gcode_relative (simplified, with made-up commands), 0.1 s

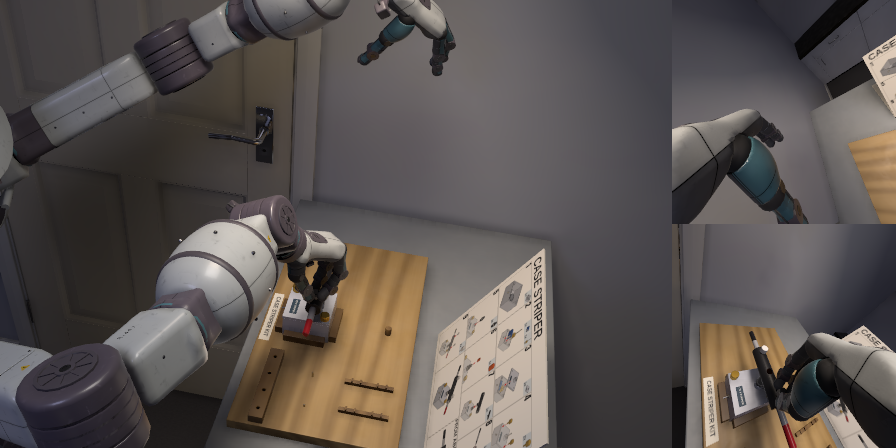R 750 -69 164, 2 3 -100, 91 41 3, 3, tips 20 45 153, 35 70 155, 8 67 154. L 939 194 477, -16 34 -93, -99 -4 16, 119, tips 21 14 152, 30 -130 154, 6 -130 154. Base. Camera 548 -1090 1157, 17 76 -63, 98 -17 6

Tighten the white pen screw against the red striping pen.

T1 G91 G1 X0.0 Y0.0 Z0.0 A0.0 B0.1 C-9.2 S0.0
